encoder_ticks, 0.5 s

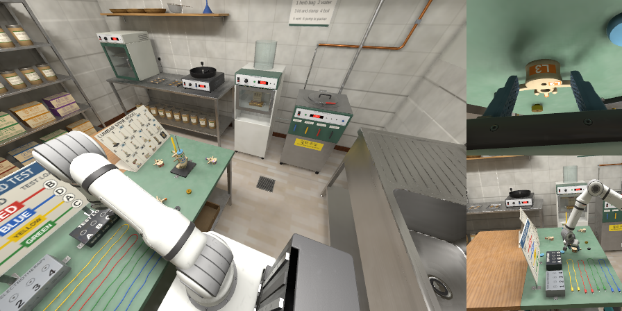R joints 5 51 105 -44 50 151, 516 -162 31, -29 -51 -81, 87 -50 0, 64. Torso joints 520. Base. Head -68 43. Camera -45 73 777, 28 -68 -68, -93 -38 0
2108,2627,3237,1549,2622,3766,64,520,0,0,2048,1276,2532

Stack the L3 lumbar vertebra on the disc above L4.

2115,2643,3242,1529,2604,3780,19,520,0,0,2048,1277,2532
